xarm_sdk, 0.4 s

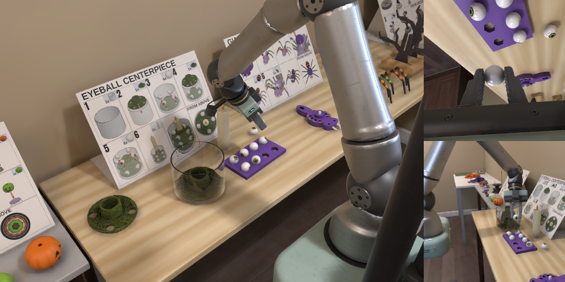R 457 -95 144, -15 -51 -85, 95 -31 2, 27. Base. Camera -197 608 788, 63 -50 -60, -64 -76 -4
arm.set_servo_cartesian([457.2, -95.3, 144.3, 178.8, 32.1, 71.0])
arm.set_gripper_position(208)
base.move(0.0, 0.0, 0.0)

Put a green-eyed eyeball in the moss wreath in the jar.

arm.set_servo_cartesian([469.5, 5.8, 170.2, 179.5, 28.8, 64.5])
arm.set_gripper_position(3)
base.move(-0.1, -0.2, 0.0)
